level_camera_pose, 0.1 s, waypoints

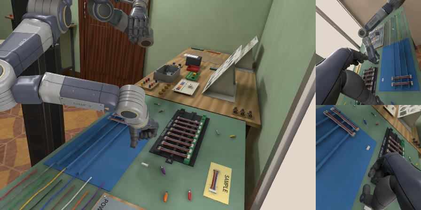R -10 447 609, 1 100 1, 35 -1 94, 8, tips 18 30 106, 18 63 108, 7 43 74, -10 40 66, -22 39 60. L -82 172 933, 1 97 -26, -5 26 97, 96, tips 15 12 123, 21 -106 124, 4 -106 125, -13 -107 122, -28 -104 102. Base. Camera 490, 5 44 90, 99 -12 0
R497612402501600501535499594008t500500500i500500500m500500500r500500500l500500500 L479543483501597474495526597096t500500500i500500500m500500500r500500500l500500500 B500500500

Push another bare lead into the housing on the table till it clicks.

R492612412501600501534498594009t500499500l501500500 L480543483501597474495526596096
